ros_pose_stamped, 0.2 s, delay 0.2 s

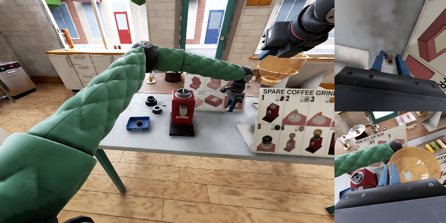R 627 -217 400, 80 3 -60, 3 -100 0, 7. L 795 -238 71, 0 0 -100, 99 14 0, 34. Camera 148 14 478, 78 18 -60, 22 -98 -1
right_pose: {position: {x: 0.6267, y: -0.2166, z: 0.3999}, orientation: {x: -0.895, y: -0.015, z: -0.447, w: 0.009}}
right_gripper: {position: 0.0066}
left_pose: {position: {x: 0.7951, y: -0.2385, z: 0.0709}, orientation: {x: 0.655, y: 0.756, z: -0.001, w: 0.001}}
left_gripper: {position: 0.0336}

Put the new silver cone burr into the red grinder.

right_pose: {position: {x: 0.6270, y: -0.2163, z: 0.3998}, orientation: {x: -0.895, y: -0.016, z: -0.447, w: 0.008}}
right_gripper: {position: 0.0000}
left_pose: {position: {x: 0.7815, y: -0.2004, z: 0.1602}, orientation: {x: 0.544, y: 0.839, z: 0.000, w: 0.002}}
left_gripper: {position: 0.0000}
